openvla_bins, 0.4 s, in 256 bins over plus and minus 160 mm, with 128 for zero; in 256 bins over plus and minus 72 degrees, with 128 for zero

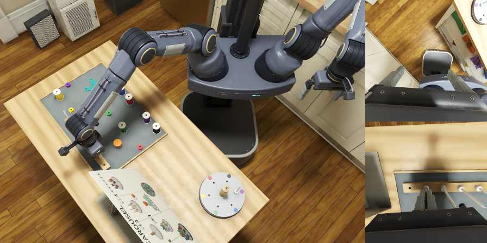R -336 117 1181, -4 45 89, -71 -65 29, 5. L 471 -87 1067, -5 45 89, -100 -1 -4, 110. Base. Camera 1185, 5 -45 -89

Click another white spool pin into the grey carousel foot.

137 115 96 128 128 128 1 128 128 128 128 128 128 255 128 128 128
